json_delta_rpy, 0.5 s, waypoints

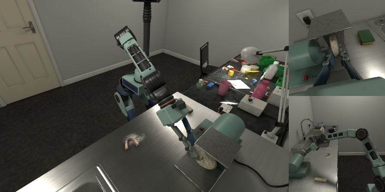R 695 -356 101, 78 -1 -62, -2 -100 0, 18. Camera 781 -691 550, -58 55 -60, 68 74 2

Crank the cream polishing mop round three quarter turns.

{"arm": {"position": {"x": 6.8, "y": 0.0, "z": -26.1}, "rotation": {"roll": 0.0, "pitch": -4.0, "yaw": -0.1}, "grip": 0.10}}
